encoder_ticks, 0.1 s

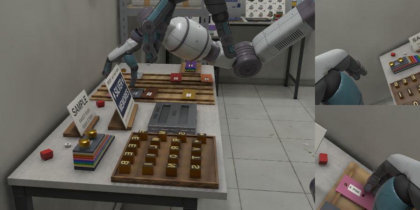R joints 69 18 -30 88 18 -87 25, 867 -131 47, -5 -6 -100, 100 4 -5, 52, tips 22 22 153, 30 93 154, 5 95 155. L joints 61 95 -24 127 72 -70 50, 580 468 292, 0 0 -100, -98 -20 0, 119, tips 22 14 152, 30 -130 154, 6 -130 154. Torso joints 441. Base. Camera 545 1114 415, 14 -93 -34, -99 -15 0
2837,2250,1704,3053,2257,1054,2327,52,22,22,153,30,93,154,5,95,155,2739,3131,1780,3492,2871,1247,2615,119,22,14,152,30,-130,154,6,-130,154,441,0,0,2048

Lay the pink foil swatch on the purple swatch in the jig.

2847,2237,1711,3019,2255,1099,2324,52,22,22,153,30,94,154,5,95,155,2739,3130,1780,3492,2871,1247,2615,119,22,14,152,30,-130,154,6,-130,154,441,0,0,2048
